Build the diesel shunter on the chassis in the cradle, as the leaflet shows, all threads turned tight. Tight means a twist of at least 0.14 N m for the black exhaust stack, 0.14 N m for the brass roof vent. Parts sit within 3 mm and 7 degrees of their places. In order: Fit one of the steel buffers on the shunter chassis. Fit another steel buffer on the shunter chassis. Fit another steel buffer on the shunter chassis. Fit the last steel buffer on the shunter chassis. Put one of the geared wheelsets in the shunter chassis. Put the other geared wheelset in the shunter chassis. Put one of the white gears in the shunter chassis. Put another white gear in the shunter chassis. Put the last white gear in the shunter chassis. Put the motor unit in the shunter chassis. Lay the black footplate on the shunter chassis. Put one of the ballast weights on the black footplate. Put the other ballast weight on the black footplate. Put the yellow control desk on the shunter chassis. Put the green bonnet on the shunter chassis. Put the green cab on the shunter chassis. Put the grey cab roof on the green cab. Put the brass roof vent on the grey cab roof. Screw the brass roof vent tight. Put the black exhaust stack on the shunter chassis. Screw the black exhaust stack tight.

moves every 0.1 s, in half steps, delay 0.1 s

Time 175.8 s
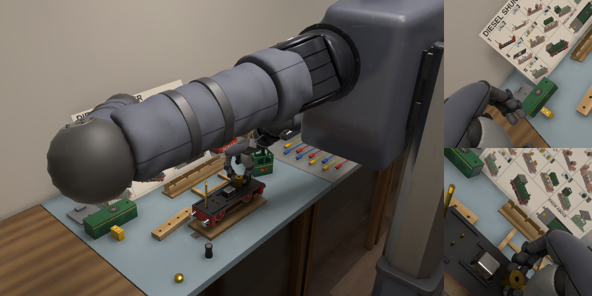C528 R513667513501600500416500554016t515530624i524560625m506561625r490542556l478542551e601617545 L447628454500600500548500412032t515477624i524430625m506430625r490460566l479461559e465560355

R500514500
R500508500
hold
hold
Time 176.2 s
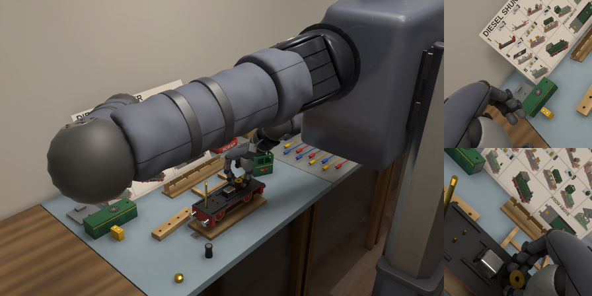C528 R513669513501600500416500554016t515530624i524560625m506561625r490542556l478542551e602617544 L447628454500600500548500412032t515477624i524430625m506430625r490460566l479461559e465560355

Rt500506498i500497499m500497499
Rt500499500i500499500m500499500
Rt500498500i500502500m500502500
Rt500498500i500503500m500503500
R500502500t500497500i500504500m500504500
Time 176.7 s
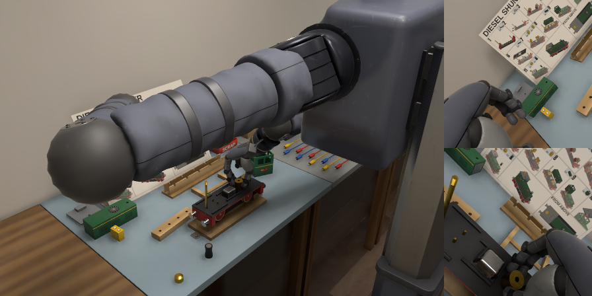C528 R513669513501600500416500554019t515528624i524561625m506563625r490542556l478542551e602617544 L447628454500600500548500412032t515477624i524430625m506430625r490460566l479461559e465560355

Rt500495500i500508500m500507500r500499502l500499501
R500500500t500496500r500497503l501497503
Rt500498500i500505500r500499506l501498505
Rr500499504
